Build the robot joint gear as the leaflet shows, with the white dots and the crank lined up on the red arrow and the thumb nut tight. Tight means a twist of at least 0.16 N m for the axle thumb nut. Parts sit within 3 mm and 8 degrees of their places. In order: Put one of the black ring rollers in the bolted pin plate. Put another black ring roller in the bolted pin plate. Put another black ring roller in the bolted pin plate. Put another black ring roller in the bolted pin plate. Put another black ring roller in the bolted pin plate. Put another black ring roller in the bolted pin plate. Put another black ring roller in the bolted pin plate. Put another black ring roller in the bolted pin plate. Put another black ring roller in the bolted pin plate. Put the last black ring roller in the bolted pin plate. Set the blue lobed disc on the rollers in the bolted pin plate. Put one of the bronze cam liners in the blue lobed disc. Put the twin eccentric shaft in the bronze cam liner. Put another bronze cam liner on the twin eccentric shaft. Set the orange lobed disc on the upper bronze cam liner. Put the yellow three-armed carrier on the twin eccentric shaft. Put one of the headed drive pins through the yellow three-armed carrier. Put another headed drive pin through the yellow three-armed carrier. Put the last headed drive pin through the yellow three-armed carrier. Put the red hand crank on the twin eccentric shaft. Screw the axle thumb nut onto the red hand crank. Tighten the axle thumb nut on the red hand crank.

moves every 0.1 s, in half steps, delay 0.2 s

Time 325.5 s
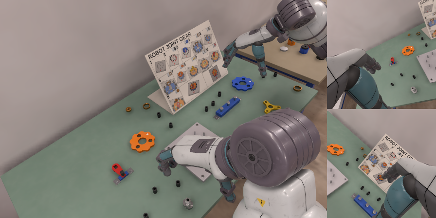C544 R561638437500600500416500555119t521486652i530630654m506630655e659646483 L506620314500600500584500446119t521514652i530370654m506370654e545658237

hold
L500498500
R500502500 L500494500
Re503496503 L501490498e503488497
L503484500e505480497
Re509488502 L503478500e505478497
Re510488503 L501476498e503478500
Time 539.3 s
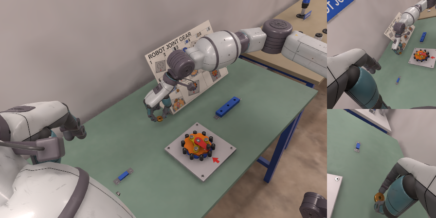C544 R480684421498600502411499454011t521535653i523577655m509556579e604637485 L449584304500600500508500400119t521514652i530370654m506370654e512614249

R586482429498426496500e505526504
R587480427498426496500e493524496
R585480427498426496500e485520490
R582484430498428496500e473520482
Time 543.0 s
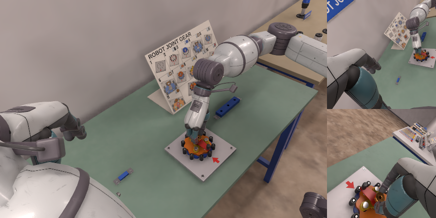C544 R513684394501600499443500418013t521534653i523579656m509556578e611642490 L449584304500600500508500400119t521514652i530370654m506370654e512614249

R548502501t500497500i500502500
R530498507t500494500i499505499m500499504
R496498515t500496500i499505499m500500507
R474500522i499505499m500500507
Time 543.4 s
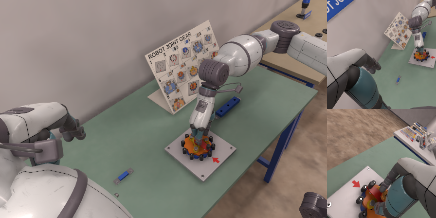C544 R519684395500600499442500418018t521531653i523583655m509555579e616641493 L449584304500600500508500400119t521514652i530370654m506370654e512614249

R471502531t501501500m500500508
R478502542i500495499m500500507
R479500540i500492499m500499506
R464498496i501490499e472492484
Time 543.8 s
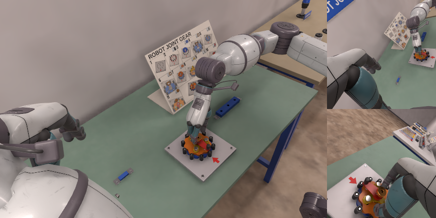C544 R514684400501600499443500418025t521530653i521595655m509555589e615643493 L449585303500600500508500400119t521514652i530370654m506370654e512614249

R453498447i501491499e443484465
R472500440i500498500e454490471
R505500463e488496493
R526500478i500502501e505498504
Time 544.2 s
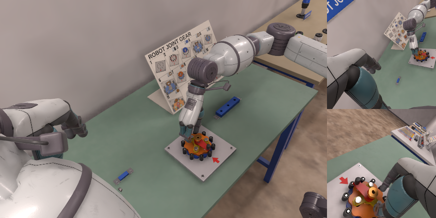C544 R507684394501600499442500418019t521530653i523584654m509554592e607641488 L449584304500600500508500400119t521514652i530370654m506370654e512614249

R529498475e506492502
R525500461t507503500e495494496
R522498458t509507500
R537502497t509513500
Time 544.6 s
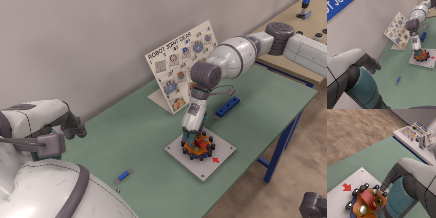C544 R512684390501600499442500418030t516520653i523587655m509554593e608640488 L450584305500600500508500400119t521514652i530370654m506370654e512614249

R548500546t505515499
R526500559t500506500e552504531
R493498539t498499500e512500507
R474500525t497497500e494504498
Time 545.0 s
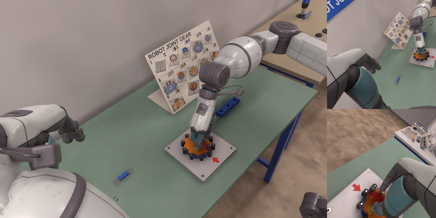C544 R519684394500600499442500418017t525533653i523587655m509554593e615641493 L449584303500600500508500400119t521514652i530370654m506370654e512614249

R471502528i499497499e500504500
R475500542t498498500i499494499
R481502541t499499500i499491499
R466502500i500490499
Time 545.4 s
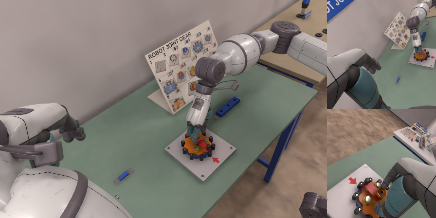C544 R514684399501600499443500418023t522530653i522593655m509554593e615642493 L449585303500600500508500400119t521514652i530370654m506370654e512614248

R452500449i501490498
R472500440i500499500e455488473
R505500460i500502500
R525498477
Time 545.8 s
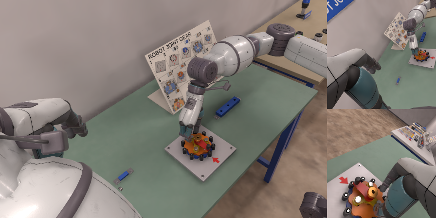C544 R507685394501600499443500418018t522530653i523583654m509554593e607642488 L449585304500600500508500400119t521514652i530370654m506370654e512614249

R529498475i500502500
R525500461t507504500
R522500458t508508499
R537500497t509513499e527498518
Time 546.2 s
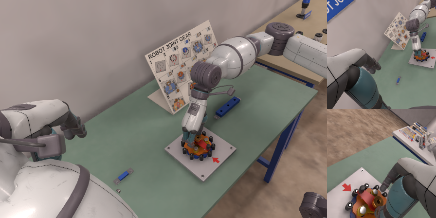C544 R512684390501600499442500418030t516520654i523586655m509554593e608641488 L450584305500600500508500400119t521514652i530370654m506370654e512614249

R548500546t505516498e564498538
R526500559t501506499e552502531
R493498539t498499500e512508507
R477502525t497497501e494510498
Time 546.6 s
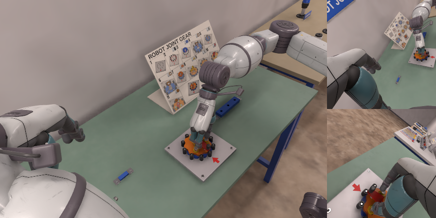C544 R519684394500600499442499418016t525533652i523586655m509554593e616640493 L449584303500600500508500400119t521514652i530370654m506370654e512614248

R470502530t497497501i499498500e500502500
R475502542i499494499e509500505
R481502541i499491499e502506501
R466500500i501489499e472502484
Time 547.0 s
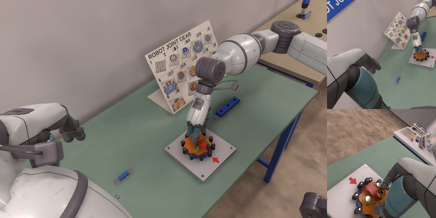C544 R514684399501600499443499418023t521530653i522594655m509554593e615641493 L449585303500600500508500400119t521514652i530370654m506370654e512614248

R452500449i501490499e442492464
R469500440i500498500e452492470
R505500460i500502500e488494493
R526500475
